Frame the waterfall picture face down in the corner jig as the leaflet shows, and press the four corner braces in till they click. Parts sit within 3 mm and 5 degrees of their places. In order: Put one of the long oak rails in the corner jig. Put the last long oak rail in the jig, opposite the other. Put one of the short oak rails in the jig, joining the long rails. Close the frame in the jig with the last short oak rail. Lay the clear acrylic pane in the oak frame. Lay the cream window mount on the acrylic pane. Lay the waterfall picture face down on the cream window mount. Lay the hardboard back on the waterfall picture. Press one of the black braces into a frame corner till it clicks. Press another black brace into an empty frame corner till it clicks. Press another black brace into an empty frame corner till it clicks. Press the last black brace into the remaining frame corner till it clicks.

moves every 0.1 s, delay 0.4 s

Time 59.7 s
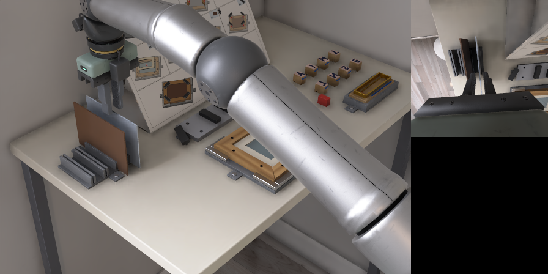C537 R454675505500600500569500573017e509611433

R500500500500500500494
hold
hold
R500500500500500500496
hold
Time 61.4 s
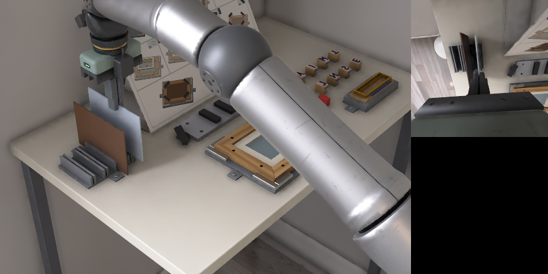C537 R458671502500600500569500573001e510605431

R545502496494523511500
R543503503493526513500
R542504508494527514500
R540504509495528514500
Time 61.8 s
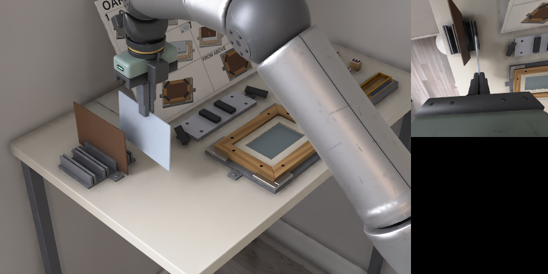C537 R472668492496600499573504568001e518584417

R540503510496527514500
R540503511498526514500
R540503511500526514500
R538502512501525513500e523491499
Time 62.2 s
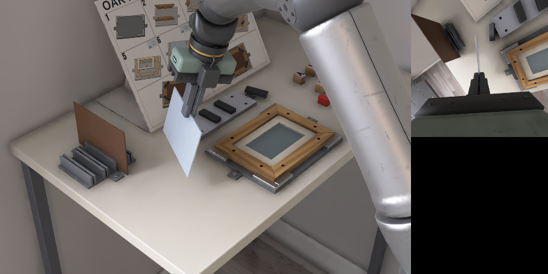C537 R494669493472596496591528530001e532574417

R537502512502524513500e520492498
R537502512504524513500
R537502512505524512500
R537502512505523512500
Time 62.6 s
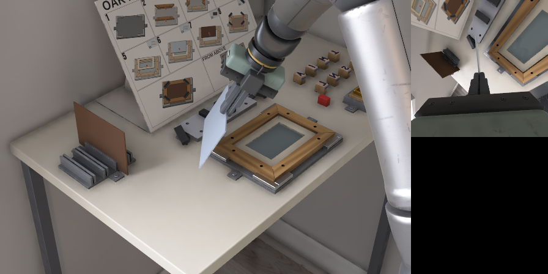C537 R511671498453588509587548491001e545569418

R535505511504522512500
R532509510504520510500
R521514507503513506500
R509517503501506503500
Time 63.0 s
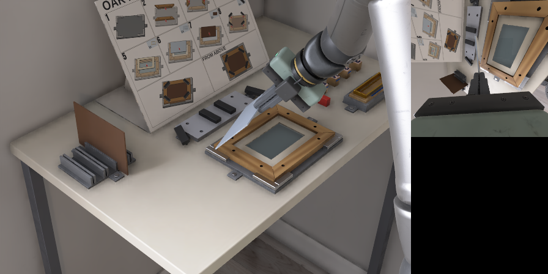C537 R526672503445578530571563468001e555566418

R502511501
hold
hold
hold
